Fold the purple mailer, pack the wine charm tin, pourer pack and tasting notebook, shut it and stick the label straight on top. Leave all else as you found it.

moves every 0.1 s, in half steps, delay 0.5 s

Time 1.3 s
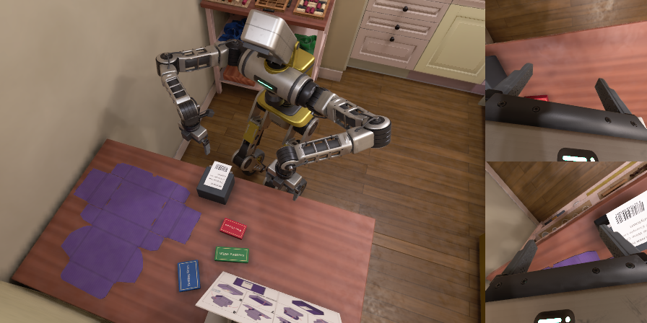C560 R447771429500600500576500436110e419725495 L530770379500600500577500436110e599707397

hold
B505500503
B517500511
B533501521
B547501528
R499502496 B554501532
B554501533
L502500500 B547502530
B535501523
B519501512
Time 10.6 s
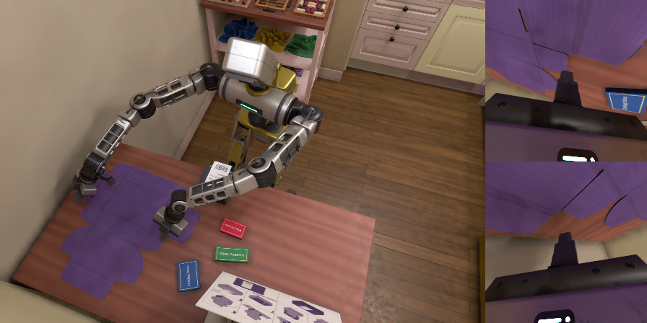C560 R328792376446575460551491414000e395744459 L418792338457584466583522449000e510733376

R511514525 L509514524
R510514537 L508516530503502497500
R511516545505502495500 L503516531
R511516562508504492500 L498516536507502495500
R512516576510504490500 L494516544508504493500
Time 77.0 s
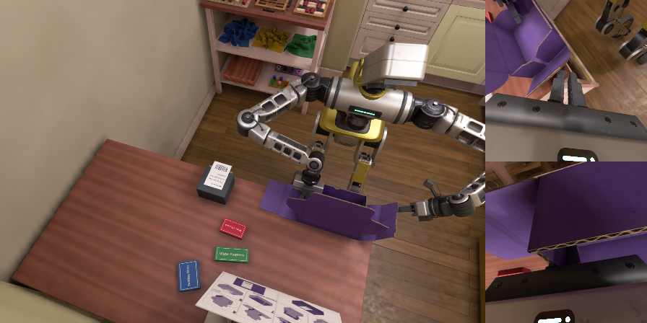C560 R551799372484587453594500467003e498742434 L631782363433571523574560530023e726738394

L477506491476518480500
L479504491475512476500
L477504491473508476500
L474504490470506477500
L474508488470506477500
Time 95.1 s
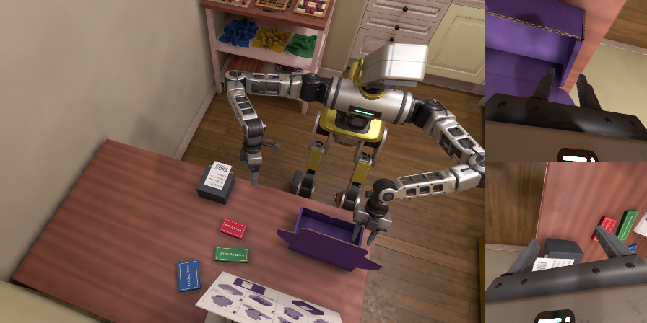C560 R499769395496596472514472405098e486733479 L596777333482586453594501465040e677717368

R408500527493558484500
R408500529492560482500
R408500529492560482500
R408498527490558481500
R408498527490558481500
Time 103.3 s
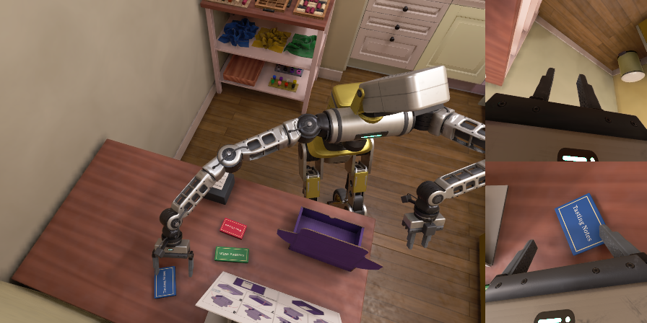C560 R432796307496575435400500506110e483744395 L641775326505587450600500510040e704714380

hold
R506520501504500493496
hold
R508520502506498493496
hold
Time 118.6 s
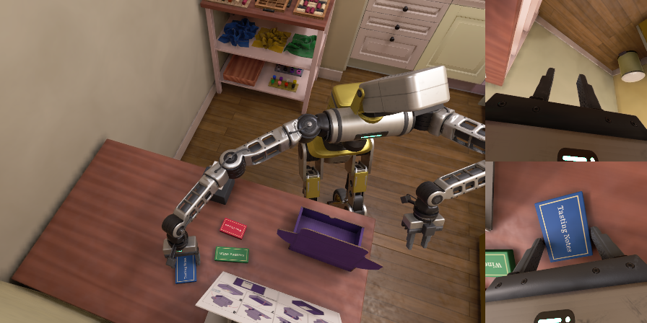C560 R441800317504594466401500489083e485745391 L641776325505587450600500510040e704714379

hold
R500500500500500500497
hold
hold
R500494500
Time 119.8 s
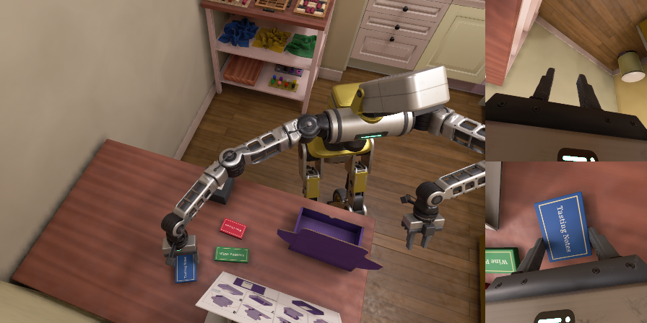C560 R442794317504594466401500489075e485743392 L641776325505587450600500510040e704714379

R591482551502478500500e491484568
R589482550504478501500e495492558
R590480548504478501500
R592480549502478502500
R591482551502478502500
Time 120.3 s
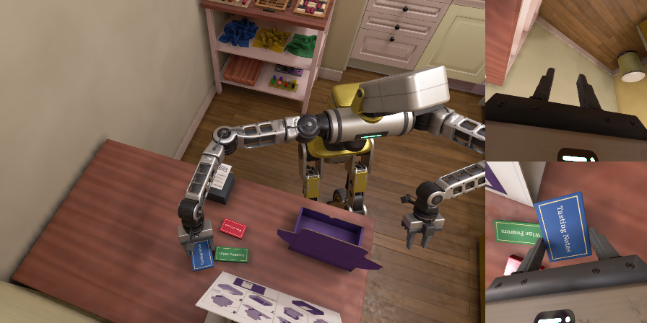C560 R459785327506594468403497475075e479737411 L641776326505587450600500510040e704714379

R589480550502478500500
R589480550504478501500
R592480549503478503500e503500525
R592480549502478502500e502504519
R591480544502478500500e500506508
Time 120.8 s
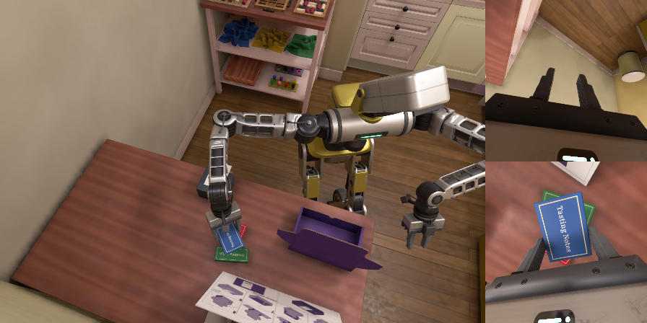C560 R483780340509595471410495456075e478733427 L641776325505587450600500510040e704714379

R594482537502478500500
R600488522502476500500
R603494498502476498500
R601500479501478494500
R598504466500478492500
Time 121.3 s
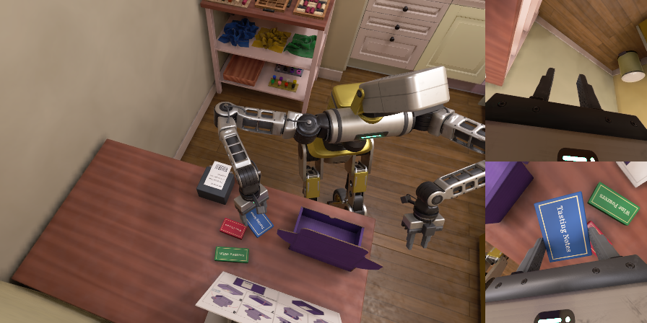C560 R507774353512596475421494439075e479732435 L641775325505587450600500510040e704714379

R597504460499478494500
R597504458501478494500
R597506460501480494500
R595506459499480494500
R595504459499478494500e546512404
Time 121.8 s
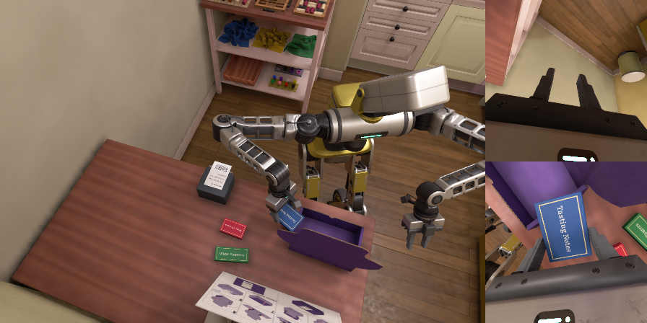C560 R534772355518596479435496424075e478734422 L641776325505587450600500510040e704714379

R595504459499478494500e555512408
R586504464499482496500e554512422
R568504472499486496500
R543500483499490496500
R518502494
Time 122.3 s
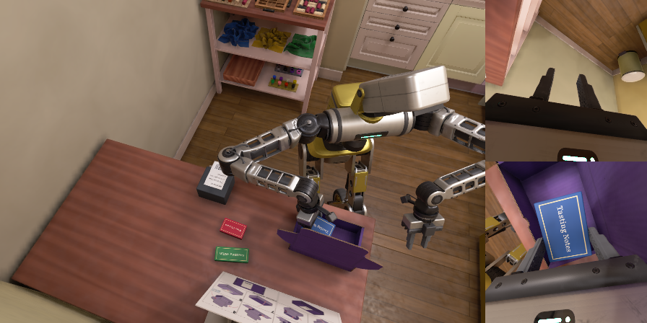C560 R560774343527595484451499413075e485740391 L641776326505587450600500510040e704714379

R504500499
hold
hold
hold
hold
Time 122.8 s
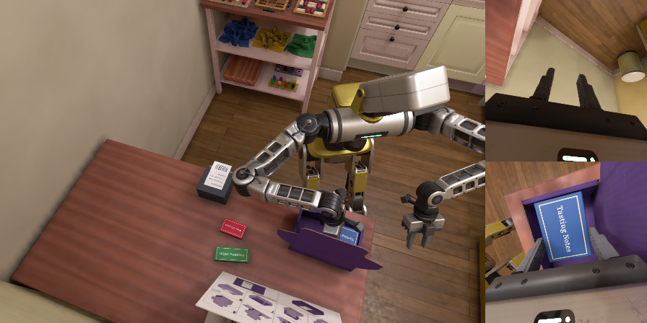C560 R577775336532594488464500407075e497743373 L641776325505587450600500510040e704714379

L503498503
hold
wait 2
R500542498
R503584497
R502600498500498500500
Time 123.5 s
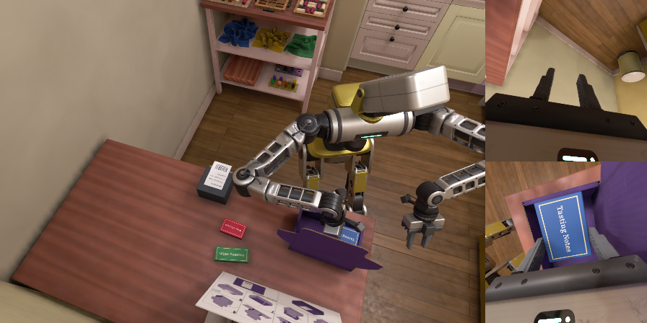C560 R578775336532594488464500407075e498743373 L641775326505587450600500510040e704714380

R500590498
R500566500
R498540500
R498518500
hold
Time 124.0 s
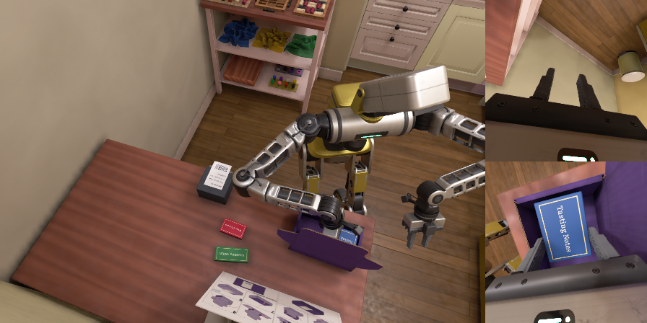C560 R578784336532594488464501407075e497747374 L641775326505587450600500510040e704714380

hold
R502500500500500500511 L498502498
R502492500 L497502497
R500454500
R498412500500500500497
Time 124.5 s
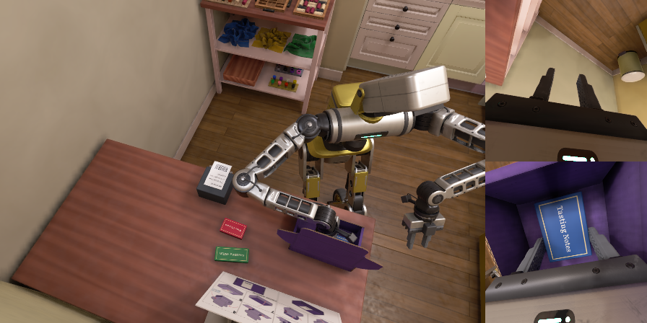C560 R578799335532594488465500406075e497752376 L641775326505587450600500510040e704714380

R493396503
R484402509500498502497
R450436524497494503500
R418472539495490505497
R402490546495488505500
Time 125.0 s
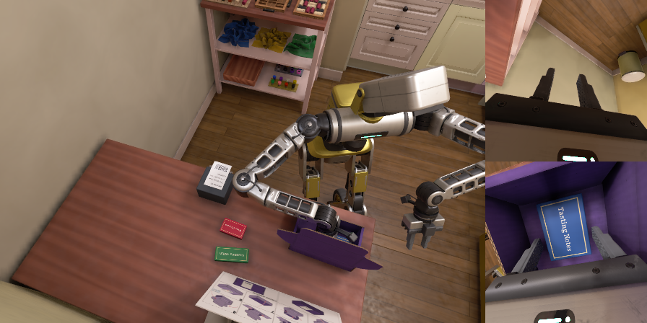C560 R578795335532594488465500406086e497751375 L641776325505587450600500510040e704714379

R402492546494488507497
R402492546494488507500
R402492546496488507500
R399492541496488507500
R399494533496488507500
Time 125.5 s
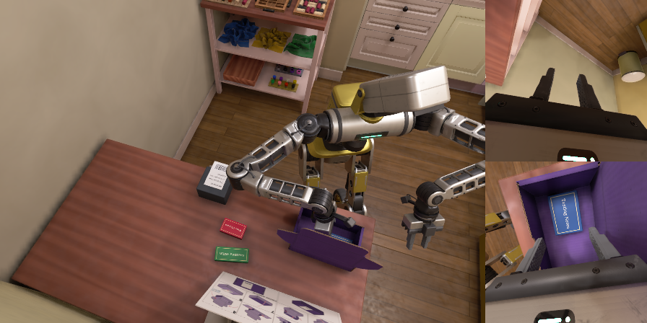C560 R568775340531594487468497405077e490743382 L641776325505587450600500510040e704714379

R397502510500490508500e492488572
R399510484504494511497
R403514458507494516500
R408518445509496516500
R411520438509496516500
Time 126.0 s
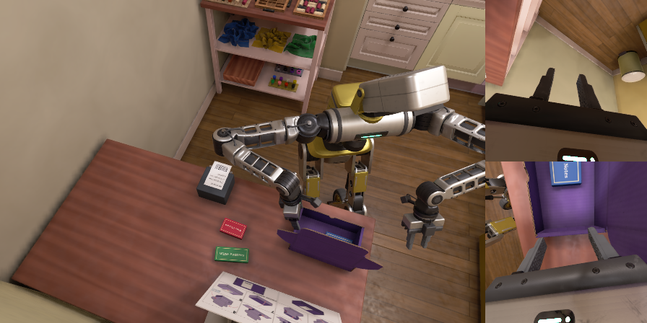C560 R541773352527595485479490403074e478735412 L641776325505587450600500510040e704714379

R414522436507496516500
R414520436507496516500
R414520436509496516500
R413524438509496516500
R421530442507496514500
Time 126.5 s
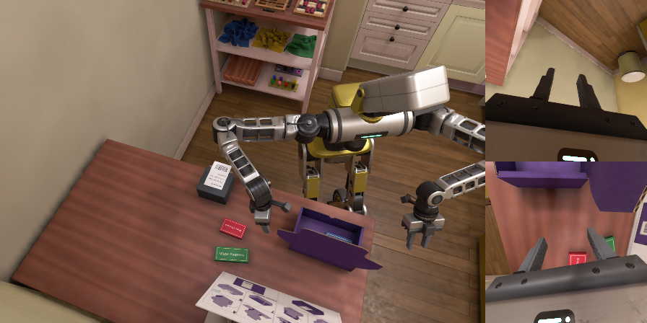C560 R514775347518598490487492401071e478734418 L641776326505587450600500510040e704714379

R447538460504498511500
R478544481
R493530492
hold
R502502498500500500500
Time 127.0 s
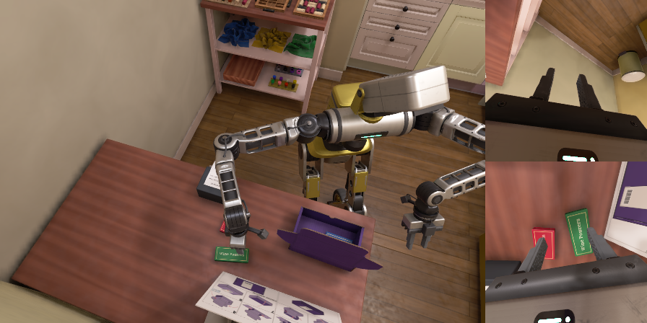C560 R491781331505600498491498400071e480739402 L641776325505587450600500510040e704714379

hold
R502504500500500500497
R502528500500500500496
R504554501
R502560500
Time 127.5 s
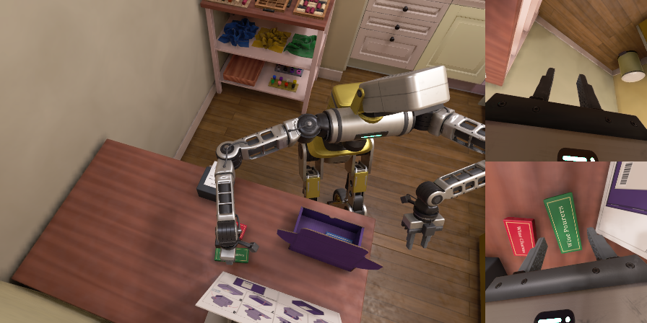C560 R483789325500600500492500400071e482741397 L641776325505587450600500510040e704714379

R500548500500500500497
R500526500
R500508500500500500497
hold
R500500500500500500497
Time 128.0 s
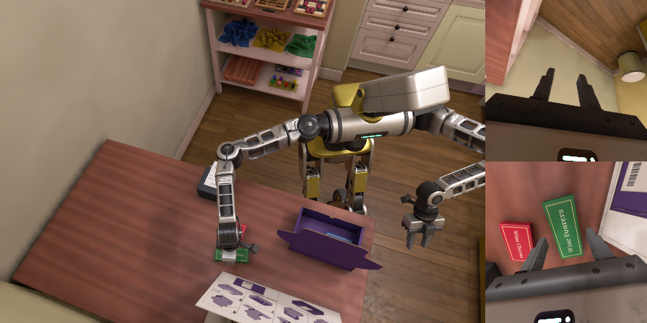C560 R484795326500600500492500400067e482742397 L641776326505587450600500510040e704714379

hold
R502500500500500500497
hold
R500500500500500500497
hold
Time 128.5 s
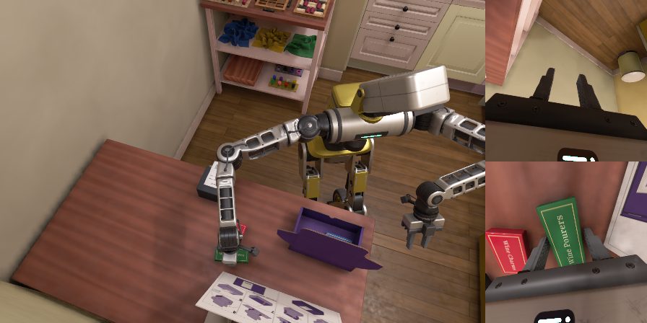C560 R484801326500600500492500400061e482743397 L641776326505587450600500510040e704714379

R500500500500500500497
hold
R500492500
R502458502
R508422508498496500500
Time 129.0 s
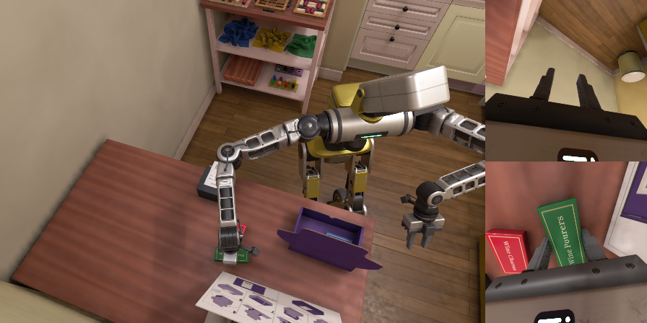C560 R484801326500600500492500400052e482743397 L641776325505587450600500510040e704714379

R529420529497480497500
R549440550495462497500
R560452560493454494500
R566454564493452494500
R567454566493452494500
R569456566493452492500
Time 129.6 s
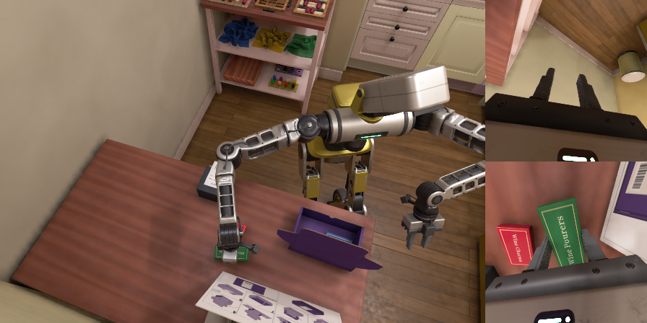C560 R485793326500600500494500400051e482742398 L641776325505587450600500510040e704714379

R569456566493452492500
R570456564493452492500e495498540
R574460555493450492500e499504522
R581470540495448495500
R590488511500456502500
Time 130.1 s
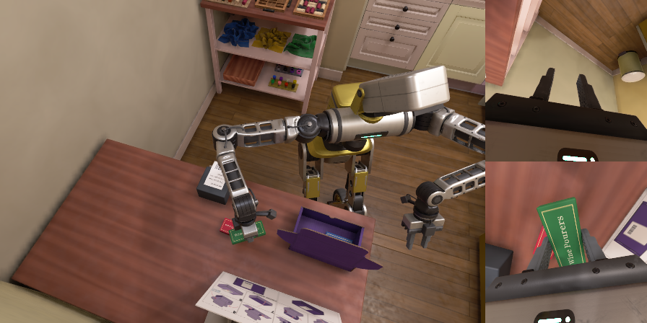C560 R500778342505600494533493406051e478735413 L641776325505587450600500510040e704714379

R594504482502464509500
R594516461504470511500
R592522455506472511500
R590522452506474511500
R586522453504474511500
